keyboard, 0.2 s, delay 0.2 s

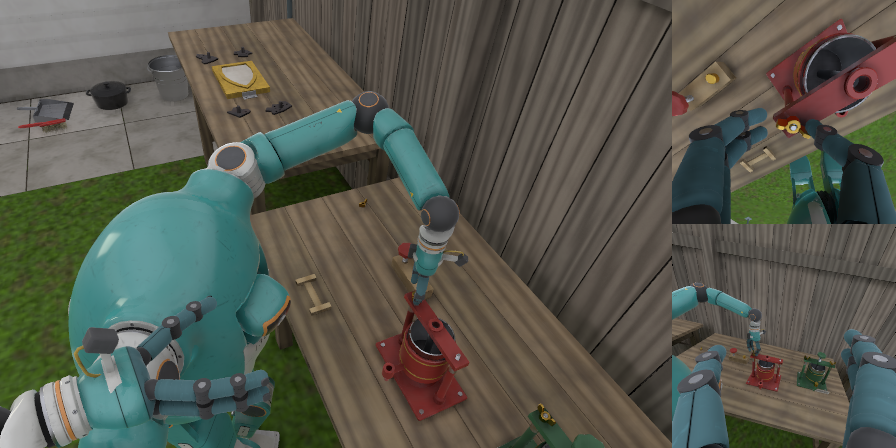R -102 458 273, 84 10 53, 54 -21 -82, 126, tips 0 -75 146, 12 74 147, -12 74 147. L 231 829 651, -1 100 -1, -22 -1 -98, 42, tips 0 33 146, 12 -26 146, -12 -26 147. Base. Camera 1794, 3 70 72, 100 -5 0

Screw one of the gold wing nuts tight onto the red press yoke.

L> f1 s2 x23 index 0 2 0 middle 0 1 0
